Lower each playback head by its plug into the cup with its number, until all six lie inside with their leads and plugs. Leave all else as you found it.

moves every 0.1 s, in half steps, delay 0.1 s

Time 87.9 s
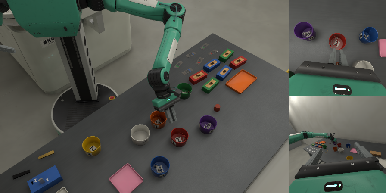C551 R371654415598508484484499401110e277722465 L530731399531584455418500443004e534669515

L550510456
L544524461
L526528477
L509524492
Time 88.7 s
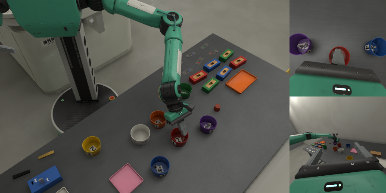C551 R371654415598508484484499401110e277722465 L542740388531584456418501443000e530674505

L494518501
L493518502
L493520502
L492522501
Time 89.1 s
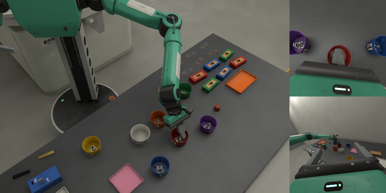C551 R371654415598508484484499401110e277722465 L541746388531584456418500443000e529676504

L490518500
L487512500
L489506501
hold
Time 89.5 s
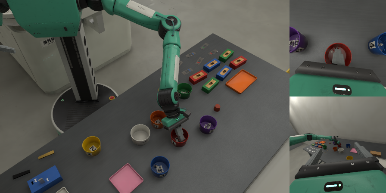C551 R371654415598508484484499401110e277722465 L539750388531584456418500443000e528678503

hold
hold
hold
hold
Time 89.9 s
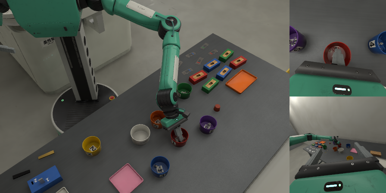C551 R371654415598508484484499401110e277722465 L539750388531584456418500443000e528678503

L490474513e507482508
L480448528
L472428539
L465422547500500500526
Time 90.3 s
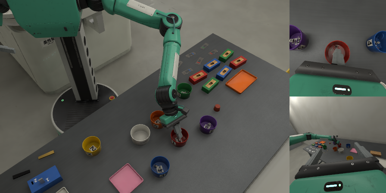C551 R371654415598508484484499401110e277722465 L537745390531584456418501443000e530674506

L463432550
L464452548
L478474531
L491490511
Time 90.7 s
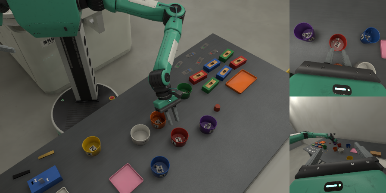C551 R371654415598508484484499401110e277722465 L530732401531584455418501443026e534668516

hold
hold
hold
hold
